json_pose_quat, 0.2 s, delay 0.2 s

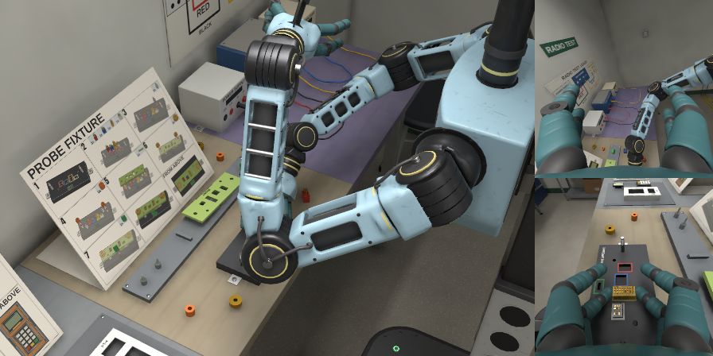R 428 154 52, -1 82 -58, 100 1 0, 43, tips 19 -30 131, 19 30 131, -19 21 131, -19 -22 130. L 380 64 520, 22 -96 -18, -96 -17 -24, 112, tips 19 66 131, 19 -66 131, -19 -66 131, -19 66 131. Base. Camera -65 999 1080, 36 -65 -67, -87 -49 0
{"right": {"position": [0.428, 0.154, 0.052], "rotation": [0.328, -0.626, -0.629, -0.323], "gripper": 0.043, "thumb": [0.019, -0.030, 0.131], "index": [0.019, 0.030, 0.131], "middle": [-0.019, 0.021, 0.131], "ring": [-0.019, -0.022, 0.130]}, "left": {"position": [0.380, 0.064, 0.520], "rotation": [0.336, 0.537, -0.550, 0.544], "gripper": 0.112, "thumb": [0.019, 0.066, 0.131], "index": [0.019, -0.066, 0.131], "middle": [-0.019, -0.066, 0.131], "ring": [-0.019, 0.066, 0.131]}, "base": [0.000, 0.000, 0.000]}

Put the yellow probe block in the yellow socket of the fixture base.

{"right": {"position": [0.428, 0.154, 0.045], "middle": [-0.019, 0.006, 0.126], "ring": [-0.019, -0.006, 0.125]}, "left": {"rotation": [0.335, 0.538, -0.550, 0.544]}}
